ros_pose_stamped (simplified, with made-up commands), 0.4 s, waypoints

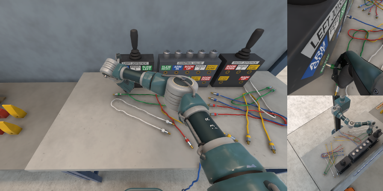R 649 116 37, 40 34 -85, 0 -93 -37, 0, tips 17 40 105, 18 58 107, 7 45 63, -10 43 56, -22 42 51. Base. Head 0 47. Camera 122 -3 522, 69 0 -73, 0 -100 0
pose: {position: {x: 0.6491, y: 0.1159, z: 0.0365}, orientation: {x: -0.961, y: 0.038, z: -0.200, w: 0.187}}
gripper: {position: 0.0000}
thumb: {thumb_x: 0.0169, thumb_y: 0.0403, thumb_z: 0.1048}
index: {index_x: 0.0184, index_y: 0.0584, index_z: 0.1069}
middle: {middle_x: 0.0065, middle_y: 0.0450, middle_z: 0.0627}
ring: {ring_x: -0.0104, ring_y: 0.0433, ring_z: 0.0556}
little: {little_x: -0.0219, little_y: 0.0417, little_z: 0.0510}
base: {forward: 0.0000, left: 0.0000, turn_left: 0.000}
head: {pan: -0.001, tilt: 0.821}

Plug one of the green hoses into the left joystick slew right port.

pose: {position: {x: 0.6530, y: 0.1131, z: 0.0359}, orientation: {x: -0.960, y: 0.035, z: -0.202, w: 0.188}}
thumb: {thumb_x: 0.0210, thumb_y: 0.0602, thumb_z: 0.0902}
index: {index_x: 0.0234, index_y: 0.0352, index_z: 0.0917}
middle: {middle_x: 0.0065, middle_y: 0.0443, middle_z: 0.0633}
ring: {ring_x: -0.0102, ring_y: 0.0428, ring_z: 0.0556}
little: {little_x: -0.0212, little_y: 0.0408, little_z: 0.0516}
base: {forward: 0.0009, left: 0.0003, turn_left: 0.001}
